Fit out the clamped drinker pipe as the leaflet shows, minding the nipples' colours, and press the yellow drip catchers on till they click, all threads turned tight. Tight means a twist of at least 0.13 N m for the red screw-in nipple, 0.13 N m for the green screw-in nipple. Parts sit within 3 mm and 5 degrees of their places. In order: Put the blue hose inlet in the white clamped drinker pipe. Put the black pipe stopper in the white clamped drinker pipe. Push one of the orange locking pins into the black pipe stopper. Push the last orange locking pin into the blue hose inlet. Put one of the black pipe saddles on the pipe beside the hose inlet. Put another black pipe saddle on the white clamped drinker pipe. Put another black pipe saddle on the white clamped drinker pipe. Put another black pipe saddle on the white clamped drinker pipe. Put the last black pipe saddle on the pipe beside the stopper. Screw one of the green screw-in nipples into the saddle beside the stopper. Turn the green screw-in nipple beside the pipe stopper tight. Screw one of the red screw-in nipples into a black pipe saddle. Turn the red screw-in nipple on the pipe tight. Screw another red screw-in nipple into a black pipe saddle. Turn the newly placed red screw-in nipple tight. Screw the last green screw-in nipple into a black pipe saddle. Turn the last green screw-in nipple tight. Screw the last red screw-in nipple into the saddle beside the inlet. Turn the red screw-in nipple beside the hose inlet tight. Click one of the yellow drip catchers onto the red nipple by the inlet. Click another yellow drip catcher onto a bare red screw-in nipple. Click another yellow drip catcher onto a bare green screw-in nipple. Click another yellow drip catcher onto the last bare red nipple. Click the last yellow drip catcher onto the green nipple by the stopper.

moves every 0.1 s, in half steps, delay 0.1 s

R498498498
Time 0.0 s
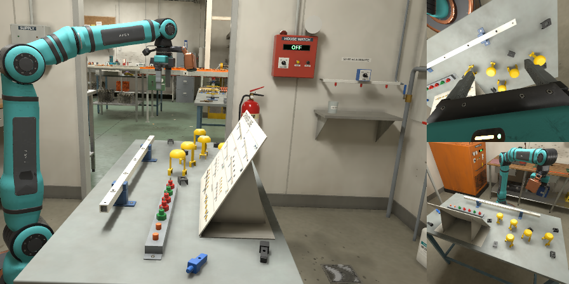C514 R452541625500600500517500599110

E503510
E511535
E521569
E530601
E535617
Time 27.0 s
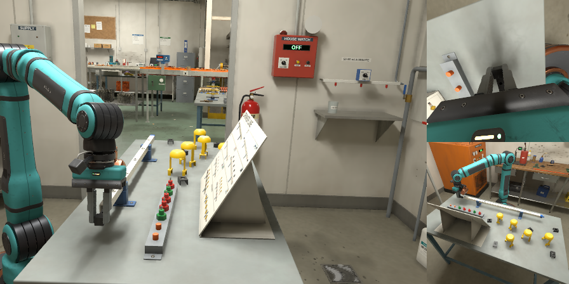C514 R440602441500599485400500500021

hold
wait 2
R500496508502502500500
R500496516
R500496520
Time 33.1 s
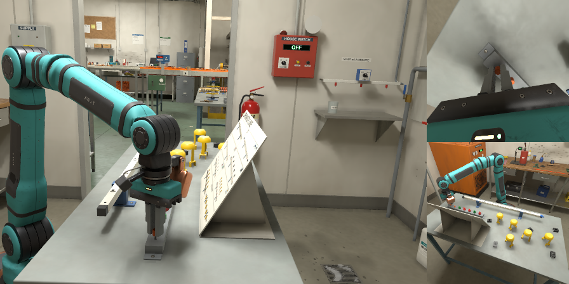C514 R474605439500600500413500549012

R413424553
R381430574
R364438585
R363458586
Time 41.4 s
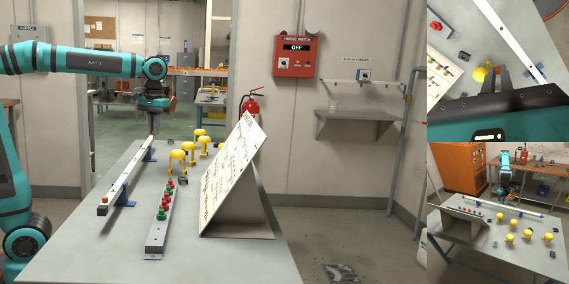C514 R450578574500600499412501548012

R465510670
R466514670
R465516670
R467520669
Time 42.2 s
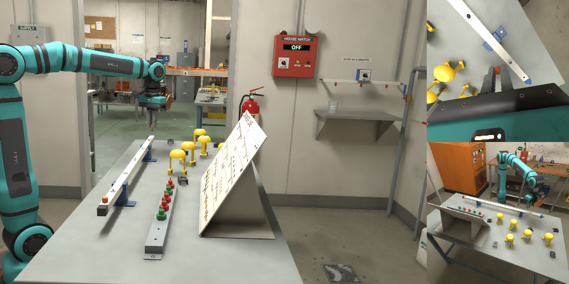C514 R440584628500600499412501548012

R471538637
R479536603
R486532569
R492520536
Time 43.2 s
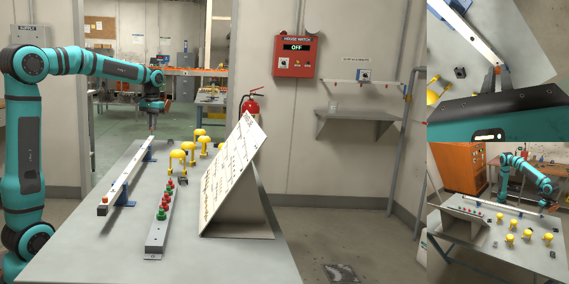C514 R436591649500600500412500548012

R498498496
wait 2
R498504496501500497500
R496510497503500496500
R496514497
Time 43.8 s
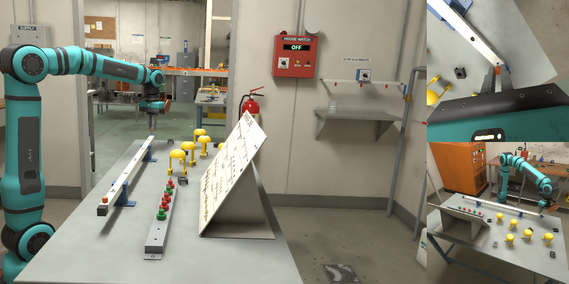C514 R436592649501600500412500548012

R496516497504500498500
R498518496
R498518496
R499520498
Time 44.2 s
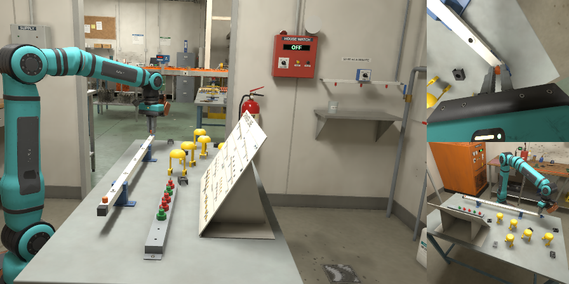C514 R436595648501600502412500548012

R497520499
hold
hold
hold
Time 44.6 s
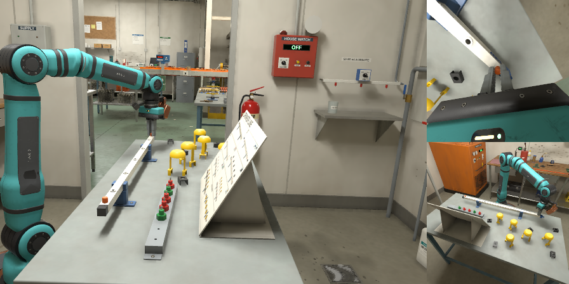C514 R436598648501600502412500548012

R499500498500500500516
hold
hold
hold
hold
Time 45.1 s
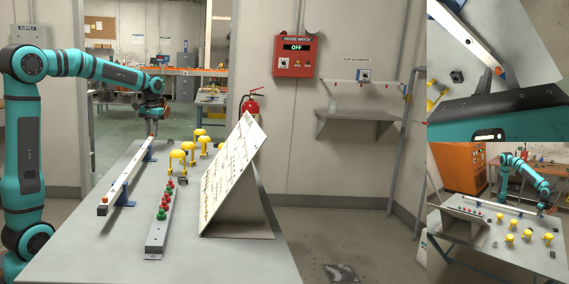C514 R436598648501600502412500548028

hold
R497496499
R497484499
R497472499
R500462504500498500500
R504460516500494500520
R517470543500484500500
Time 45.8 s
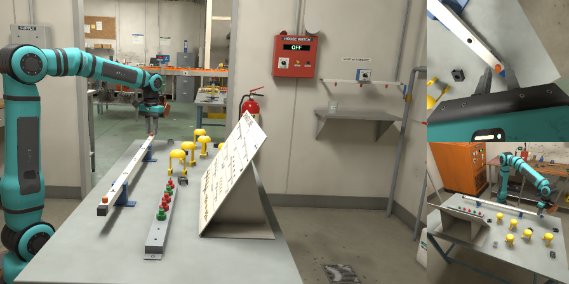C514 R436594649501600502412500548028

R529484571500472500500
R540506601498456501500
R549524621497442499500
R553538632498434501500
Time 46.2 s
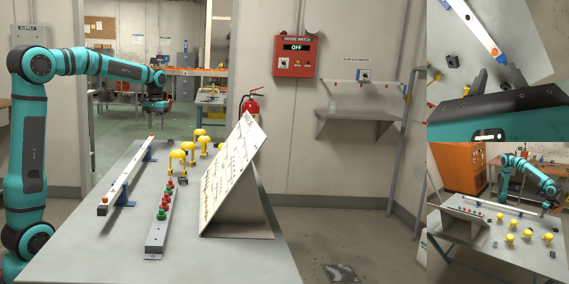C514 R441592660501600501405500533048

R554548632498432501500
R549552619500440500500
R539554601500452500500
R526548568500468500500
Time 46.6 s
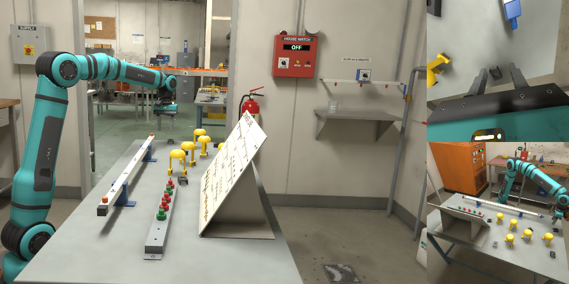C514 R450600681500600500400500497048

R515538541500480500500
R506524517
hold
hold
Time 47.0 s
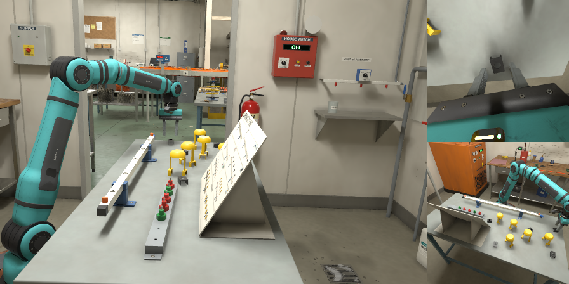C514 R453607689500600500401500485048

hold
hold
R498506500
R498516500
R498532500
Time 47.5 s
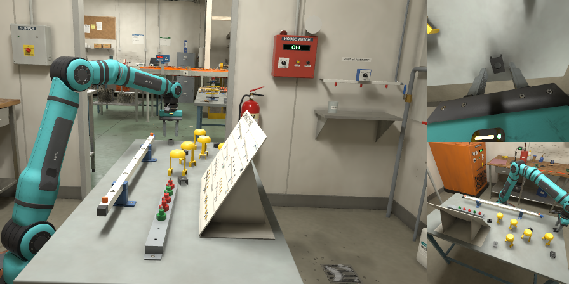C514 R453607689500600500401500485048

R498540500
R498540498
R498530498
R498516498
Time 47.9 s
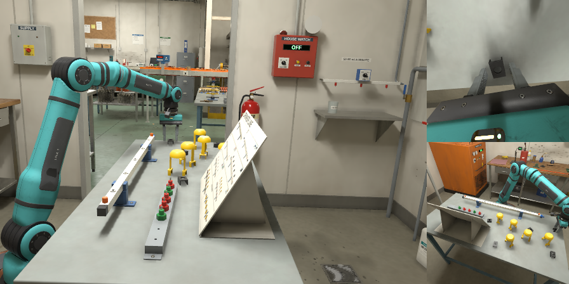C514 R453614689500600500401500485048

R498506498502500500460
R498500500502500500460
R498498500500500500460
R498496500500500498490
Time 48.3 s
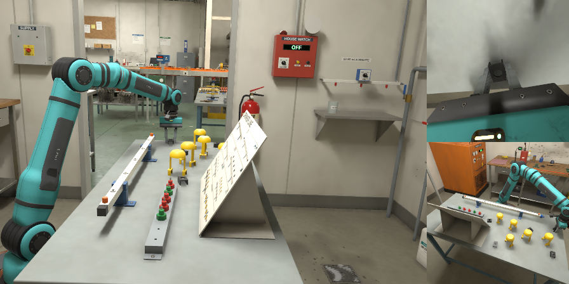C514 R453616689500600500401500485028

R498494500500500498490
R498484498500500500490
R497470495
R494448483500502500500
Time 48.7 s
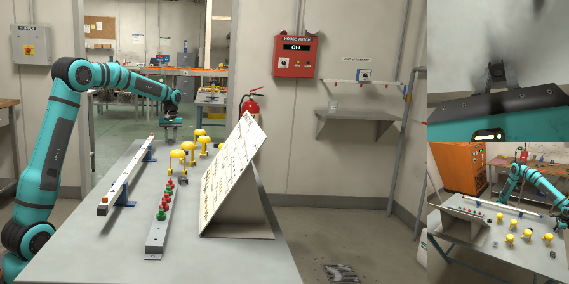C514 R453615689500600500401500485028

R489430466
R481412437500504500500
R473404409500506500500
R466404384500508500500
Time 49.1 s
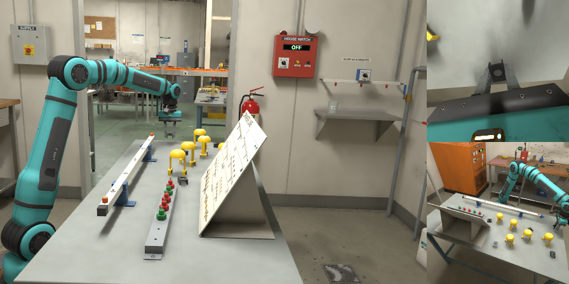C514 R451604683500600500401500486028

R461412370500510500500
R458428360500510500500
R457446353498512500500
R455468349498510500500
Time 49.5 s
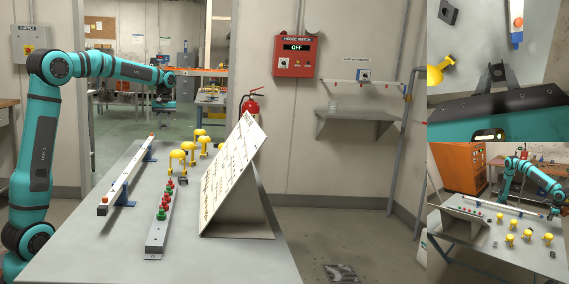C514 R445590659500600501400500492028

R455486348498510500500
R458510359500508500500
R464526378500508500500
R473536413
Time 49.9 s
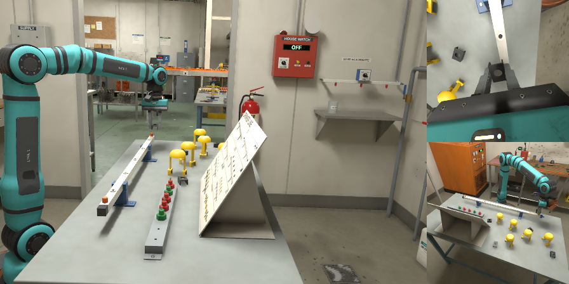C514 R439589639500600501400500497028

R483534446
R490524474
hold
hold
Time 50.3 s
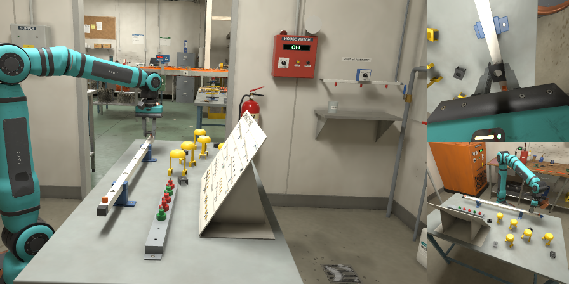C514 R436595630500600501400500499028

hold
hold
R498504498
R498512498
R498518498
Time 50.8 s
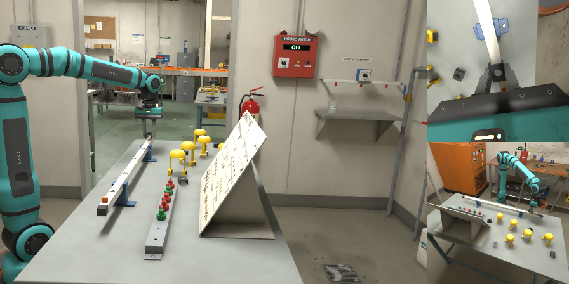C514 R436596629500600500400500499028

R498520498
R498518498
R498518498
R498518498
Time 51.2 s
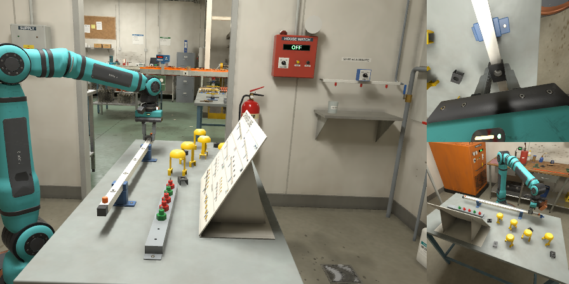C514 R436599629500600500400500499028

R498518498
R498514498
hold
hold
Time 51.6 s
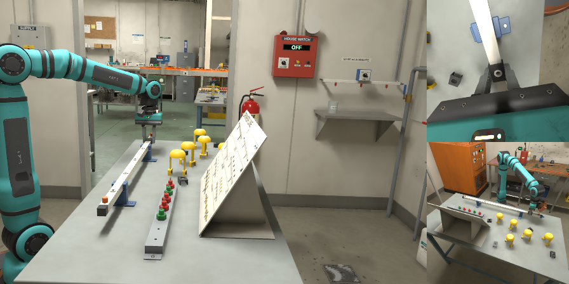C514 R436602629500600500400500499028

hold
R498500500500500500520
hold
hold
hold
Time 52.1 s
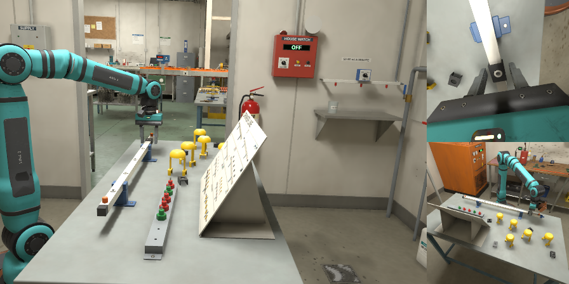C514 R436602629500600500400500499048

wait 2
R498490498
R498476498
R502458502500502500500
R512444508500508500500
R536434524500518500500
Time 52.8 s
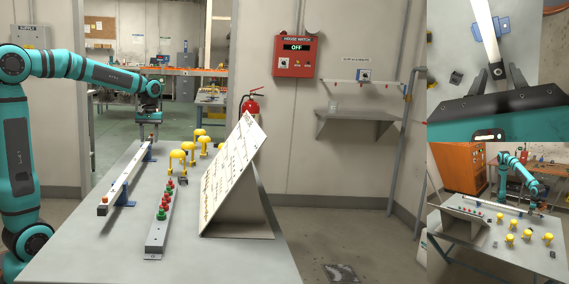C514 R437598630500600500400500499048

R568432546500532500500
R600434568500548500500
R622442582500562500500
R636454592500576498500
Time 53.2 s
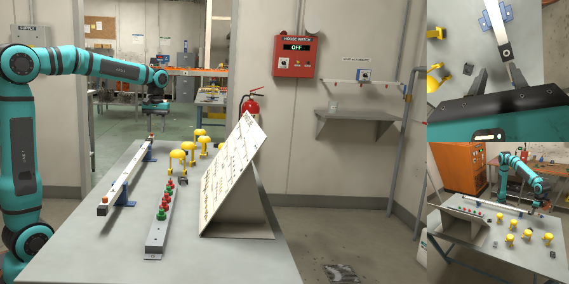C514 R448588637500600500402500518048

R643466596500586498500
R646482598499592498500
R648496599500596500500
R647512599500596500500
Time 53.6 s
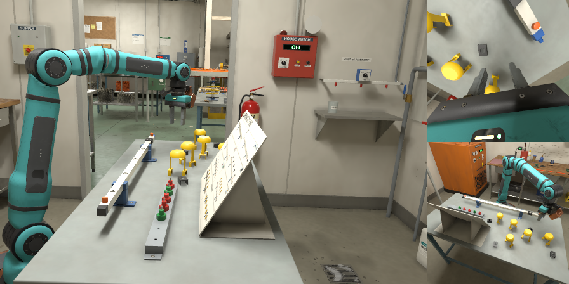C514 R471583653500600500420500561048

R645526599502596499500
R641544597500592497500
R636562592499588497500
R621578581501576498500
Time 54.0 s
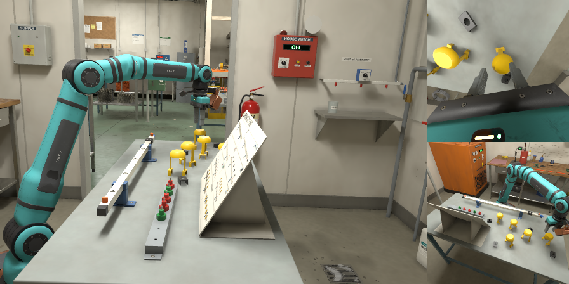C514 R495587669500600500462500593048

R601592568501562498500
R571588549500546498500
R542574530500530500500
R519550513500518500500
